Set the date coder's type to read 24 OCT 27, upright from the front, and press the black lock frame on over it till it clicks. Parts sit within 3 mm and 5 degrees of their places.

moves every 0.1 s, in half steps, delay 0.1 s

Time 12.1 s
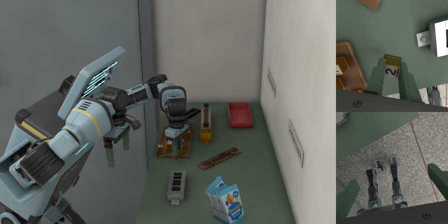C523 R450680574500600499468499405110e404652519 L501724653499600500439500421021e482673729

L498502417497596499500
L496502419497592499500
L496502425498586501500e512504429
L500502441500568500500e507500443
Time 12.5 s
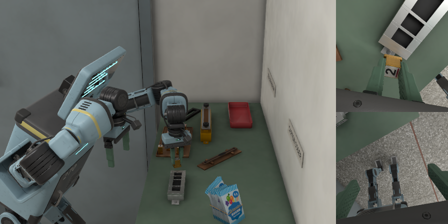C523 R450681574500600499468499405110e404652519 L500724635499600500402499479021e487675712

L500502462499544498500
L500500481497524499500
L500498494498510501500
L500500500
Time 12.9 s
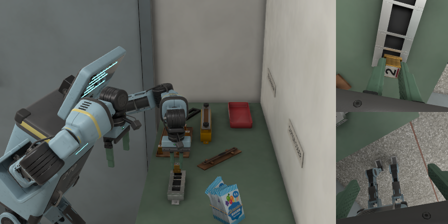C523 R450681574500600499468499405110e404652519 L500724628499600499400500508021e488675704

hold
hold
L502500499
L503502495502500499500
L504506494
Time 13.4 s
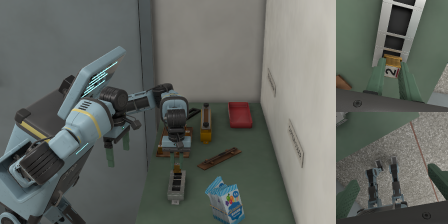C523 R450681574500600499468499405110e404652519 L501724628499600500400499509021e488675703

L503508497
L500508500
L498510501
L498510501
